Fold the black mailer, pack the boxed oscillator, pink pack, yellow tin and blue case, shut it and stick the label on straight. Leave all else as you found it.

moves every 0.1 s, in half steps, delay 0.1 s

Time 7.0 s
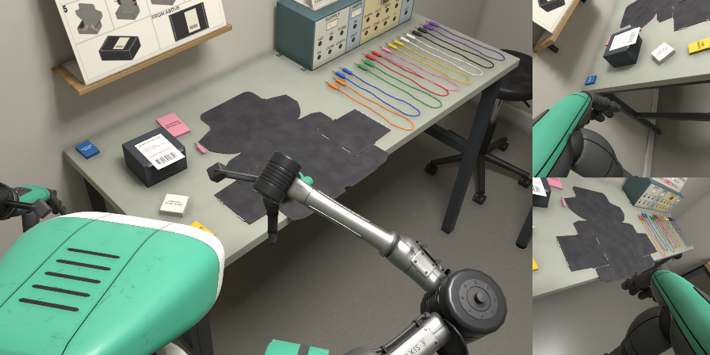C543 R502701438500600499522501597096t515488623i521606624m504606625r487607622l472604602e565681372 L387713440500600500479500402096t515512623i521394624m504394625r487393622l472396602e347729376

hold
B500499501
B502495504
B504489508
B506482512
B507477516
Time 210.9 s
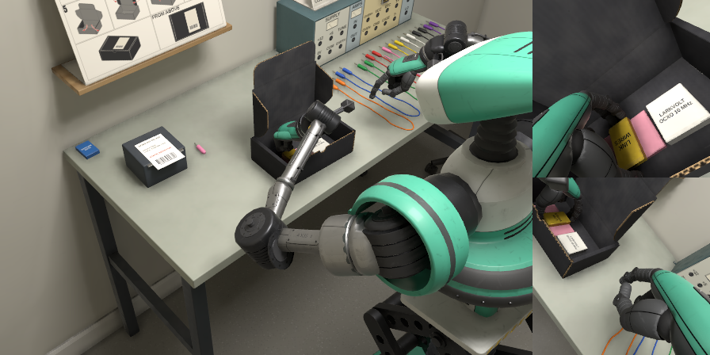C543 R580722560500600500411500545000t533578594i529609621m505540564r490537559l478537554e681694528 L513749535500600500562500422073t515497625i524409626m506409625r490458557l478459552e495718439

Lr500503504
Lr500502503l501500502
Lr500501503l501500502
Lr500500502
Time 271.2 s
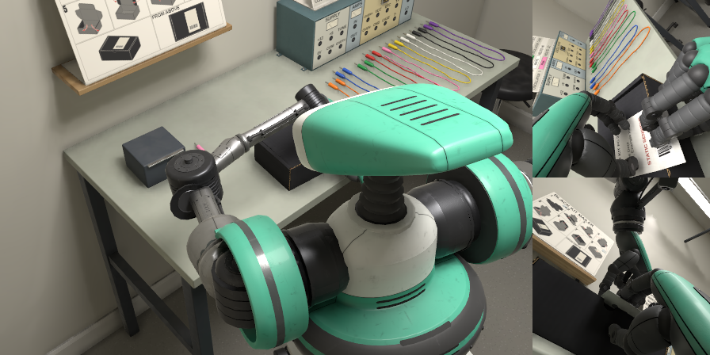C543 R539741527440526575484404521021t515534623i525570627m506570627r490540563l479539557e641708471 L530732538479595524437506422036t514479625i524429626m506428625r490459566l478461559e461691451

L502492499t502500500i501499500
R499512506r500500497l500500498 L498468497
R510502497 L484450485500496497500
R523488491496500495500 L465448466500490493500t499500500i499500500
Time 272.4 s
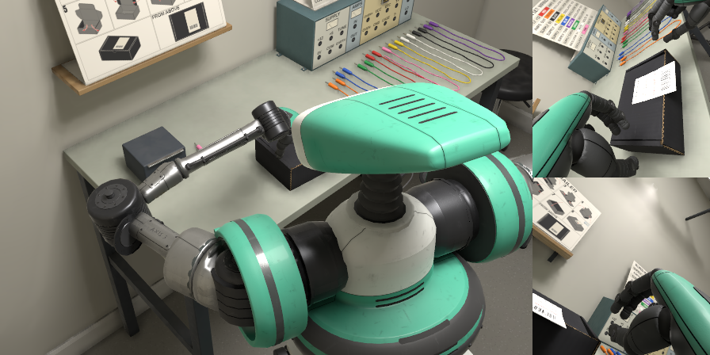C543 R561727541453545576477411539013t515533624i524561625m506562625r490540564l478539558e653687461 L504716508490597523463518409036t515479625i524428626m506428625r490459566l478461559e431690430

R541474532r500500502
R518488514
hold
R499500498500502500500 L500500500
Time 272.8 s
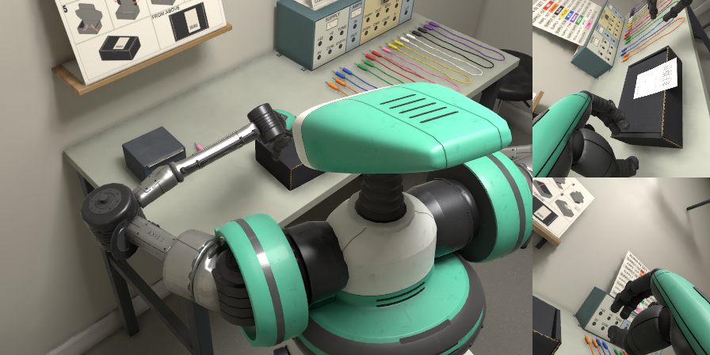C543 R569722546458550576476413544015t515532624i524562625m506562625r490540566l478539559e656680457 L503716507490597522465518408036t515479625i524428626m506428625r490459566l478461559e429690427

R499500498
hold
hold
R476514463501496502500t500495500i500504500m500504500 L514512529507510500500t500494500i500506500m500505500
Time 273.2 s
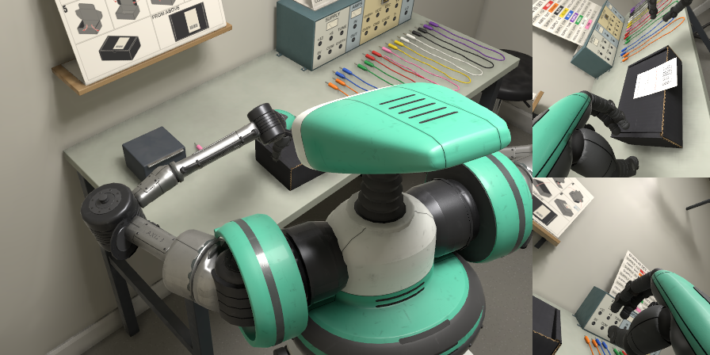C543 R568722546458550576476413544015t515532624i524562625m506562625r490540566l478539559e656680457 L503716507490597522465518408036t515479625i524428626m506428625r490459566l478461559e429690427

R453526428501490502500 L526526560516522498500
R441534412504488502500m500504500 L532534575522526496500t500494500i500507500m500505500
R441532419504490502500 L532534575522526496500t500494500i500507500m500505500
R442534431502490503500 L529538568519524496500t500495500i500506500m500505500
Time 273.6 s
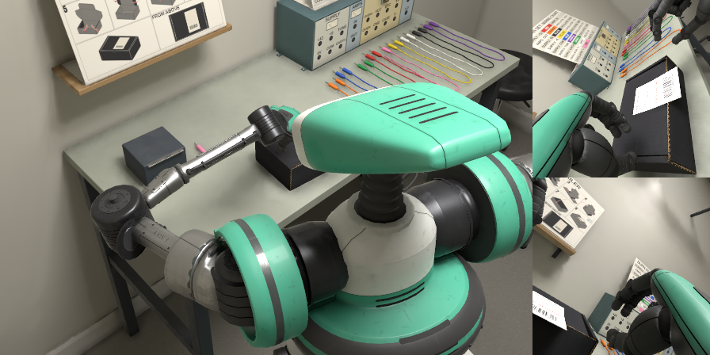C543 R559727533454548574474412541023t514527624i524566625m506566625r490540566l478539559e655682458 L508721518495594533453527416024t515473625i524435626m506433625r490459566l478461559e431694430

R442534443502488503500 L523542555516520495500t500495500i500507500m500505500
R443538452504488502500 L513542532512512496500t500495500i500507500m500505500
R449534460504490502500 L505540514t500494500i500507500m500505500
R467522475 L501534502t500494500i500507500m500505500e502514496
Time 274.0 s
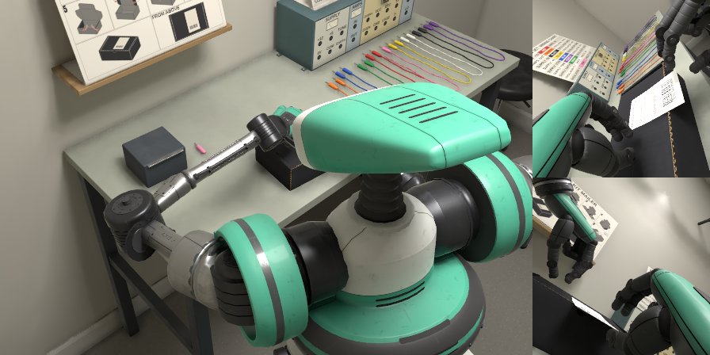C543 R548734522447546572473411537024t514527624i524566625m506567625r490540566l478539559e652691463 L512729528501591542444535425011t515467625i524443626m506439626r490459566l478461559e436699432

L499524498t500494499i500506499m500506499
L499514498t500495500i500504499m500506500
Lt500496500m500505500
Lm500504500
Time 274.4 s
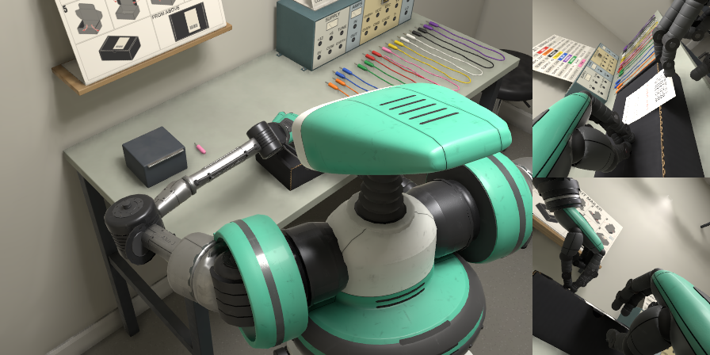C543 R545736519446545571473411536024t514527624i524566625m506567625r490540566l478539559e650695464 L512732528501590543445536425000t514458624i524449626m506446625r490459566l478461559e436701432

R500500503 L500510503t502496499i499503499m500503499
Lt503489495i498507497m499507496r500500498l501499498
Lt504481491i497511495m499510494r500500497
R500500503 Lt504482492l501499497
R494500509 L500508503t503487495i498507497m499507496r500500497
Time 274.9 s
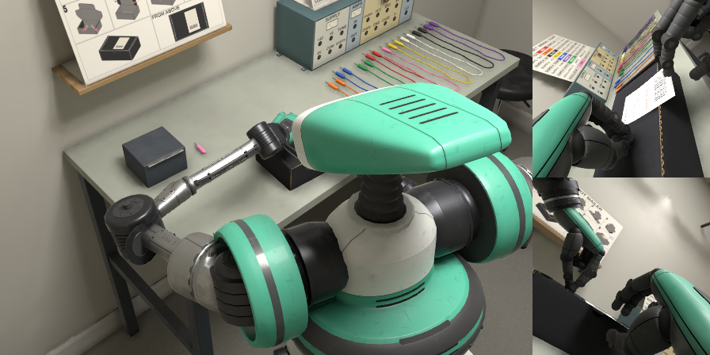C543 R545736519446545571473411536024t514527624i524566625m506567625r490540566l478539559e650695464 L512733528501590543445536425000t514455623i524451625m506448625r490459564l479460558e436701432

R487502517 L500512500t502495498i498502499m499504498r500500497l500500498
R484502522 L499514498t502497499i498501500m500503499l500500498
R485502523 L497516500r500500497l500500498
R485502523 Ll500499498
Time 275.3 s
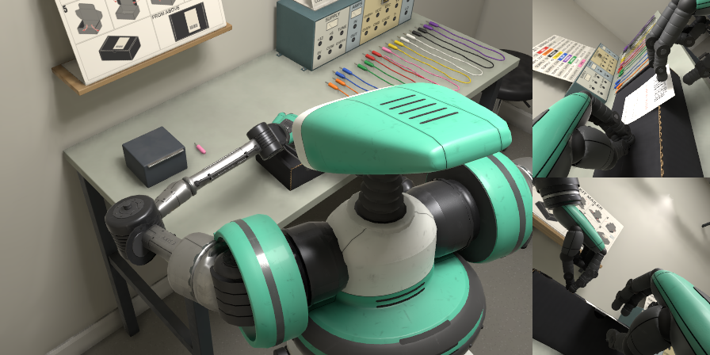C543 R543736522446545571473411536024t514527624i524566625m506567625r490540566l478539559e649697466 L512733528502590543445537425000t513455623i523451625m506447625r490459561l479460555e436702431

R485502521 Lr500499498l500499498
R491502514
Lr499499499
R500502503
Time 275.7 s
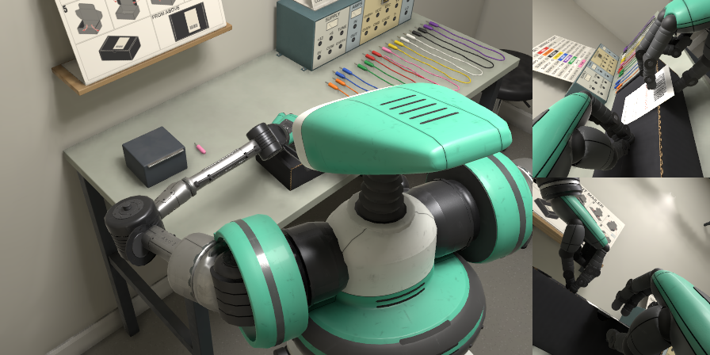C543 R540737526446545571473411536024t514527624i524566625m506567625r490540566l478539559e647700468 L512733528502590543445537425000t513454622i523450625m507447626r490459558l479459553e436702431

Rt501503500i500498500m500497500
Rt501505500i500495500m500495500
hold
Rt500504500i500495500m500495500
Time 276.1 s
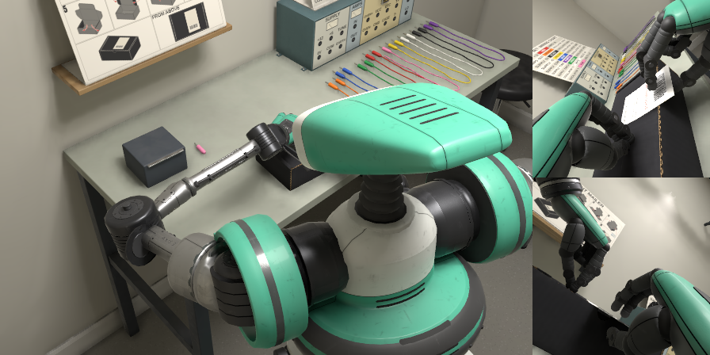C543 R540737526446545571473411536018t515531624i524563625m506563625r490540566l478539559e647700468 L512733528502590543445537425000t513454622i523450625m507447626r490458558l478459553e436702431

Rt500504500i500495500m500495500
Ri500495500m500495500
Rt500504500i500495500m500495500
Rt500504500i500495500m500495500
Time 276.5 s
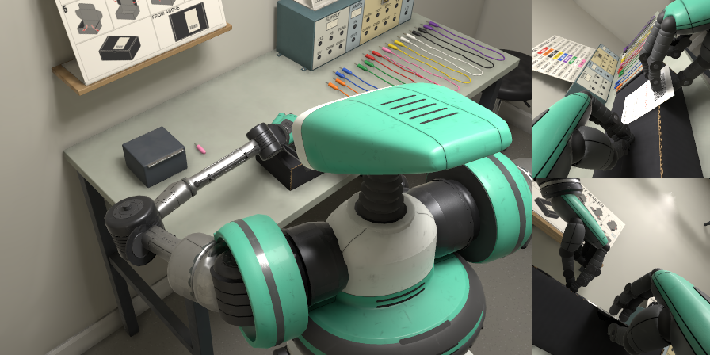C543 R540737526446545571473411536007t515535624i524557625m506557625r490540566l478539559e647700468 L512733528502590543445537425000t513454622i523450625m507447626r490458558l478459553e436702431

Rt500504500i500495500m500495500
Rt500504500i500499500m500499500
Rt500505500m500500499
Rt500501500i499497499m500498499
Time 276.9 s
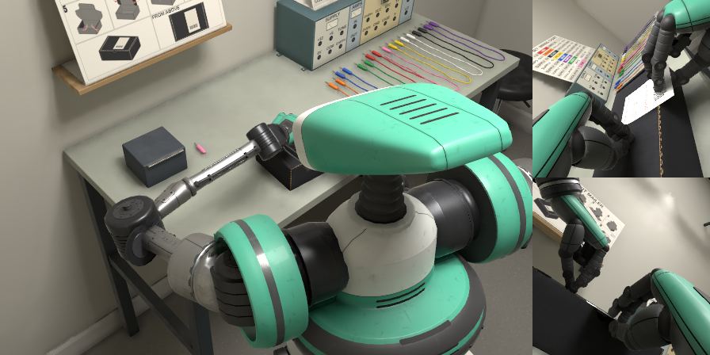C543 R540736526446545571473411536001t515539624i525555626m506555626r490540566l478539559e647700468 L512733528502590543445537425000t513454622i523450625m507447626r490458558l478459553e436702431

Rt500504498i499495498m500495498r500500499l501500499
Rt500506497i498493498m500494498r500500497l501500497
Ri499494498
Rr500500497
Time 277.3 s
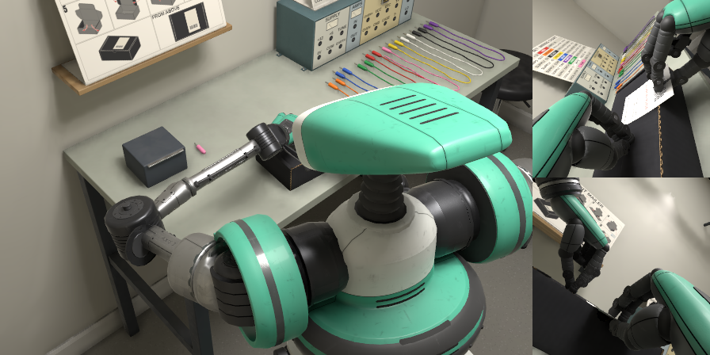C543 R540736526446545571473411536000t515540624i524554626m507554626r490540564l479539558e647700468 L512733528502590543445537425000t513454622i523450625m507447626r490458558l478459553e436702431

Rr500500497l500500498
Rl500500498
Rr500500497l500501498
hold
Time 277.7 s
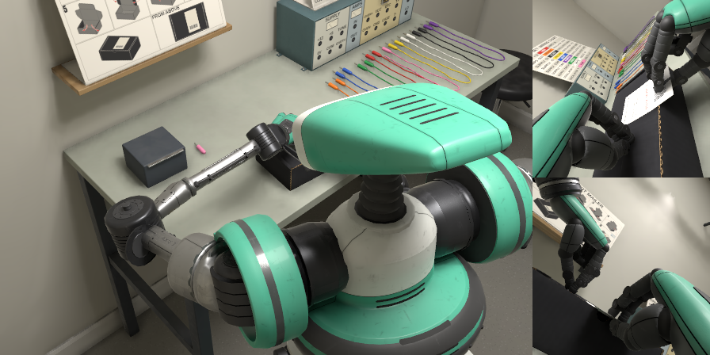C543 R540736526446545571473411536000t515540624i525553626m507554625r491540561l479539555e647700468 L512733528502590543445537425000t513454622i523450625m507447626r490458558l478459553e436702431

R498500501r500501498l500501498
R500494503496498498500
R498488504495498496500
R496486505495500496500t501505499r499501499l500501499
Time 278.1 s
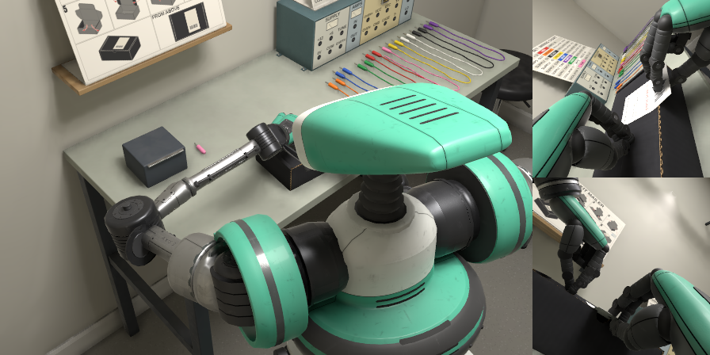C543 R540736526446546570472411537000t515540624i525553625m507553625r491541559l479541553e647699468 L512733528502590543445537425000t513454622i523450625m507447626r490458558l478459553e436702431

R498488504
R500492503499500498500
hold
hold
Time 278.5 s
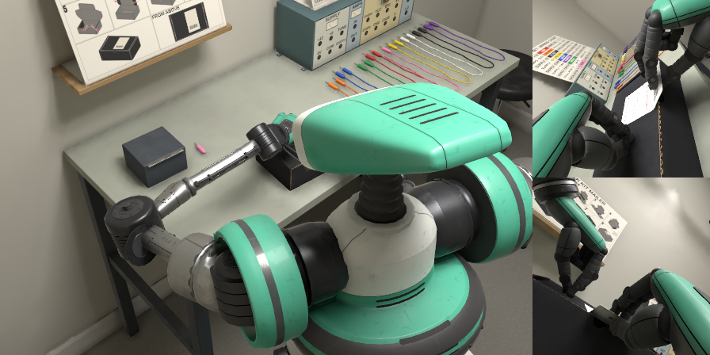C543 R539734526447548570471412538000t515540624i524552625m507552625r490541558l478541552e647698467 L512733528502590543445537425000t513454622i523450625m507447626r490458558l478459553e436702431

hold
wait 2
R500502503
R498502504
hold
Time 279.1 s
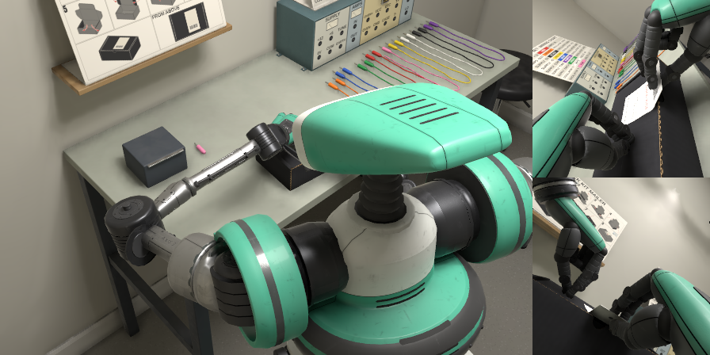C543 R539734526447548570471412538000t516540624i524552625m507552625r490541558l478541552e648697467 L512733528502590543445537425000t513454622i523450625m507447626r490458558l478459553e436702431

hold
hold
R500500503
R500496503
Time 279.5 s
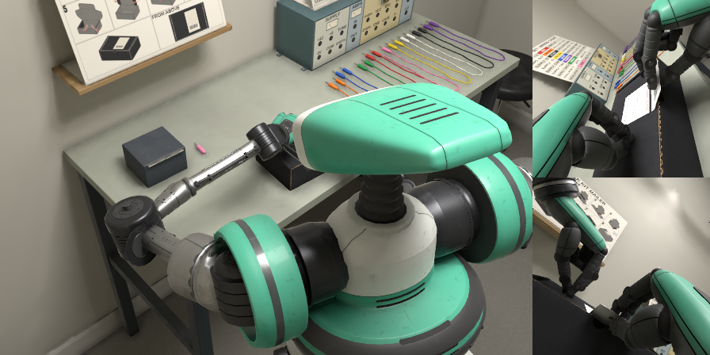C543 R539734527447548570470412538000t515540624i524552625m507552625r490541558l478541552e647698468 L512733528502590543445537425000t513454622i523450625m507447626r490458558l478459553e436702431

R500494503
R500494503t501506498i499498499r500501499
R500494503
R500494503
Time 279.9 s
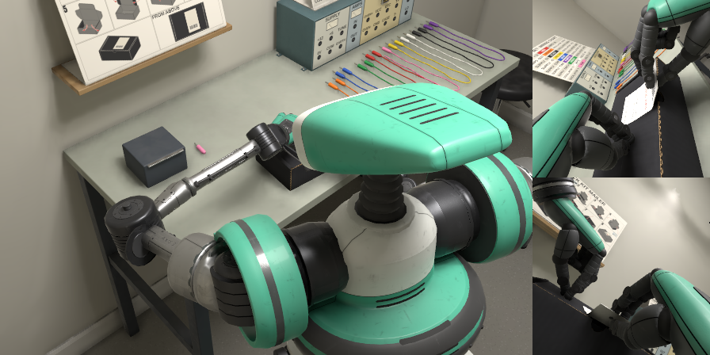C543 R539733527447548570470412538000t516540624i524552625m507552625r490542557l478541552e648697467 L512733528502590543445537425000t513454622i523450625m507447626r490458558l478459553e436702431

hold
hold
hold
R498494504
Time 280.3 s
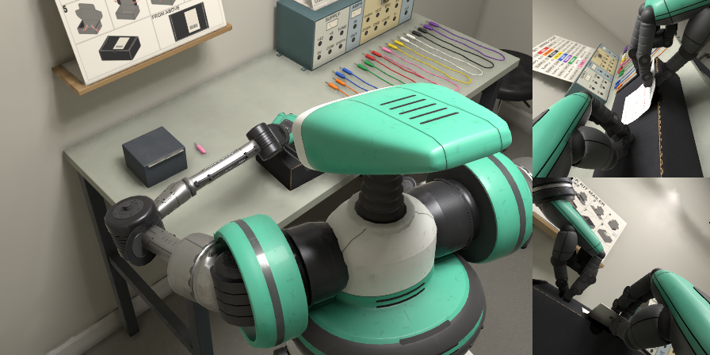C543 R539732527447548569470412538000t516541624i524552625m507552625r490542557l478541552e648697467 L512733528502590543445537425000t513454622i523450625m507447626r490458558l478459553e436702431

R495486506
R494480509
R494482509
R496484508
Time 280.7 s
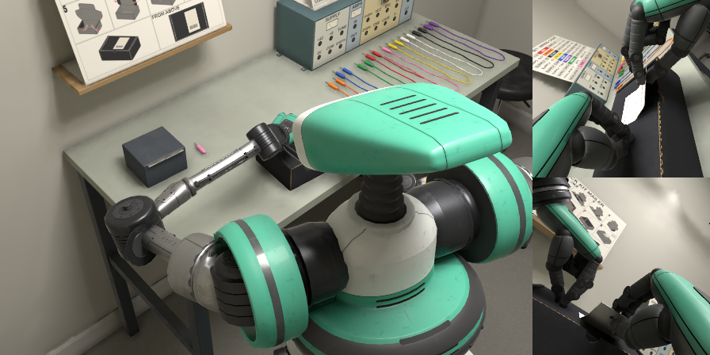C543 R538729528447548570470412538000t516541624i524553625m507553625r490542557l478541552e648696467 L512733528502590543445537425000t513454622i523450625m507447626r490458558l478459553e436702431

R495486506
R496486505
R496488505
R498488504
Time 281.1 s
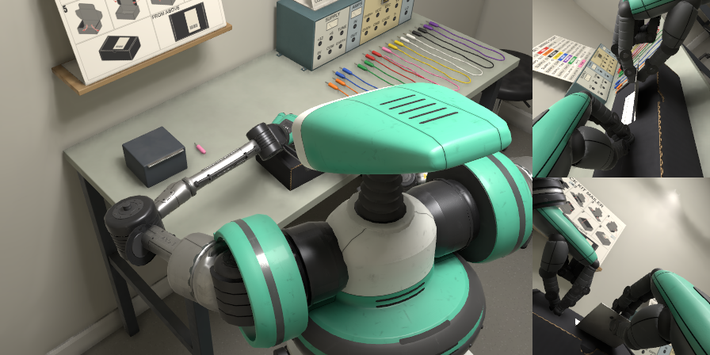C543 R537726529447549569470413538000t516540624i524552625m507552625r490542557l478541552e648696468 L512733528502590543445537425000t513454622i523450625m507447626r490458558l478459553e436702431

R498486504
hold
hold
Lr500499499
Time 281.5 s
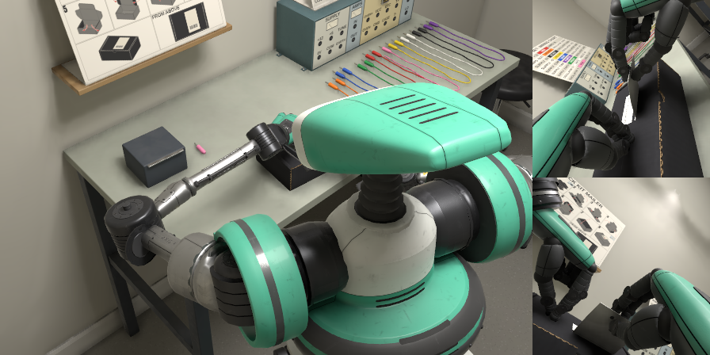C543 R537725529447549569470413538000t516539624i524552625m507552625r490542557l478541552e648695468 L512733528502590543445537425000t514454622i523450626m507447626r490458558l478459553e436702431

Rt499507497
hold
Rt500511496i499496499m499496498 L496518501t502494498i499505498m499506497
Rt500513496m499495498l500500499 L496520501t502492497i499506497l500499499
Ri499495499r500501499 L496524501m499507496r500499499
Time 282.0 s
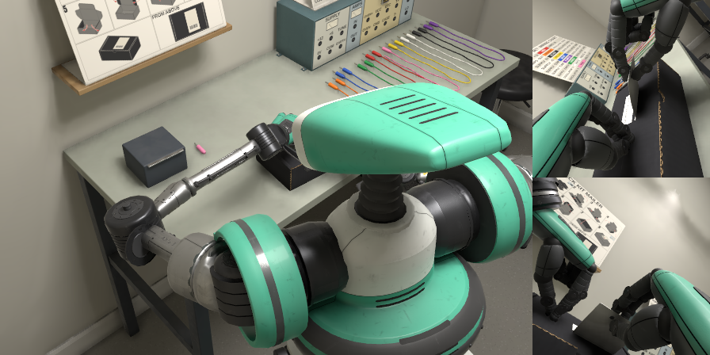C543 R537724529447549569470413538000t516540624i524552625m506552625r490542557l478542552e648695468 L512733528502590543445537426000t514454622i524450626m506447626r490458557l478459552e436702431

L497528500t502492497
R500496503498500497500t500513495m500494497 Ll500500499
R497492507494500495500i498494498 L497530500r500500499
R495490511490502493500
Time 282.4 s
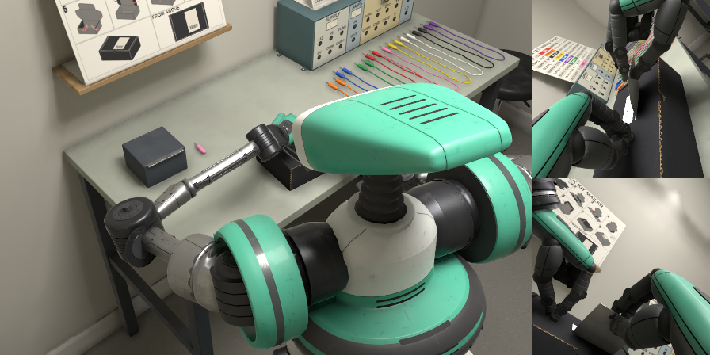C543 R537724530447550569469413539000t515540624i524552626m506552625r490543556l478542551e648695468 L512733528502590544445538426000t514454622i524449625m506447625r490457556l478458551e436702431

R495490511489502491500
R495488511487500489500
R495488511487500489500
R495490511487500492500
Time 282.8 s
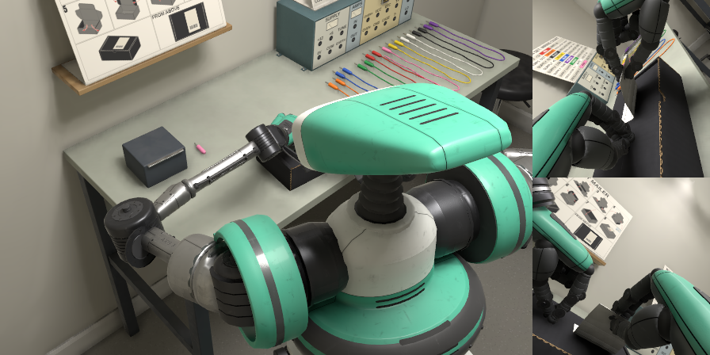C543 R536722531451558565464419546000t515541624i524552626m507552625r490543556l478542551e648693468 L512733528502590544445538426000t514454622i524449625m506447625r490457556l478458551e435702431

R494492512487500492500
R494492509490500493500
hold
hold
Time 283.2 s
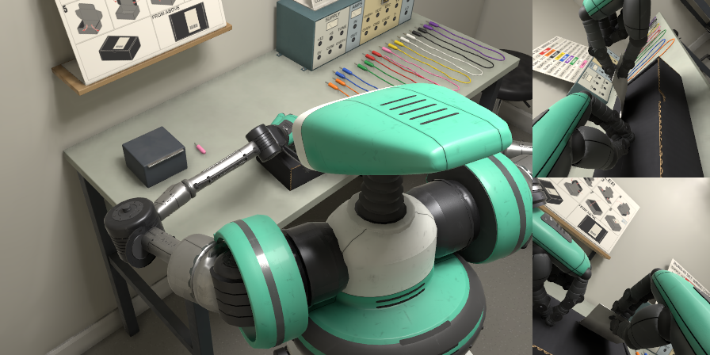C543 R535720532454565560460424552000t515541624i524552626m507552625r490543556l478542551e648692469 L512733528502590544445538426000t514454622i524449625m506447625r490457556l478458551e436702431

hold
R499494506510502507500 L494512499
R500488507522502516500 L490496497494500505500m500506497
R497490507527502520500e493512507 L481482501490502510500t501500500i499501499m500500499r500501502l501501501
